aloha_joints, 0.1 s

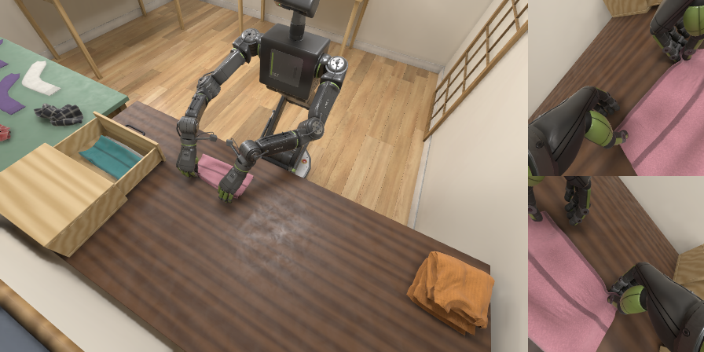R joints 68 14 -51 50 48 -67 8, 684 -126 17, -8 -3 -100, 95 31 -9, 0, tips 17 40 124, 22 52 126, 3 46 125, -13 47 122, -27 49 110. L joints 70 8 -54 49 44 -66 16, 688 64 32, -3 1 -100, -95 30 3, 42, tips 15 -18 125, 21 -75 125, 4 -75 125, -13 -76 121, -28 -78 109. Torso joints 314. Base. Camera 1072 392 886, -51 -24 -83, -49 87 5
[1.218, 0.139, -0.935, 0.863, 0.767, -1.148, 0.271, 0.44, 0.015, -0.018, 0.125, 0.021, -0.075, 0.125, 0.004, -0.075, 0.125, -0.013, -0.076, 0.121, -0.028, -0.078, 0.109, 1.190, 0.239, -0.893, 0.870, 0.838, -1.175, 0.134, 0.00, 0.017, 0.040, 0.124, 0.022, 0.052, 0.126, 0.003, 0.046, 0.125, -0.013, 0.047, 0.122, -0.027, 0.049, 0.110, 0.314, 0.000, 0.000, 0.000]

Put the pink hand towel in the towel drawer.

[1.201, 0.139, -0.940, 0.875, 0.749, -1.143, 0.296, 0.44, 0.015, -0.018, 0.124, 0.021, -0.075, 0.125, 0.004, -0.075, 0.125, -0.013, -0.076, 0.121, -0.028, -0.078, 0.109, 1.188, 0.238, -0.895, 0.866, 0.837, -1.172, 0.132, 0.00, 0.022, 0.081, 0.099, 0.018, 0.027, 0.113, 0.006, 0.035, 0.118, -0.013, 0.047, 0.122, -0.027, 0.049, 0.110, 0.314, 0.000, 0.000, 0.000]
